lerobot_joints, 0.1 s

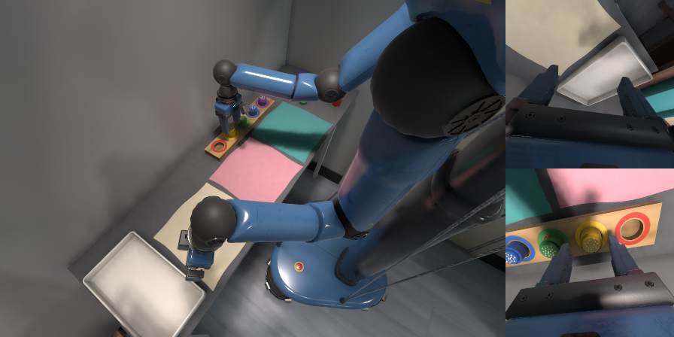R joints -24 29 69 0 -97 24, 560 2 77, 0 0 -100, 0 100 0, 58. L joints 47 -12 133 4 -103 -12, 311 444 158, 27 19 -95, -56 83 0, 94. Torso joints 713. Base. Camera 107 490 748, 33 -46 -83, -82 -58 -1
{"right_j1.pos": -24.4, "right_j2.pos": 28.6, "right_j3.pos": 68.9, "right_j4.pos": 0.0, "right_j5.pos": -97.2, "right_j6.pos": 24.3, "right_grip.pos": 62, "left_j1.pos": 47.5, "left_j2.pos": -11.5, "left_j3.pos": 133.1, "left_j4.pos": 4.2, "left_j5.pos": -103.0, "left_j6.pos": -11.6, "left_grip.pos": 100, "t1.pos": 713.1, "forward.pos": 0.0, "left.pos": 0.0, "turn_left.pos": 0.0}

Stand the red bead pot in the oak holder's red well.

{"right_j1.pos": -22.6, "right_j2.pos": 24.7, "right_j3.pos": 77.4, "right_j4.pos": 0.0, "right_j5.pos": -102.0, "right_j6.pos": 22.6, "right_grip.pos": 62, "left_j1.pos": 47.4, "left_j2.pos": -11.6, "left_j3.pos": 133.3, "left_j4.pos": 4.1, "left_j5.pos": -103.0, "left_j6.pos": -11.6, "left_grip.pos": 100, "t1.pos": 713.0, "forward.pos": 0.0, "left.pos": 0.1, "turn_left.pos": 0.0}
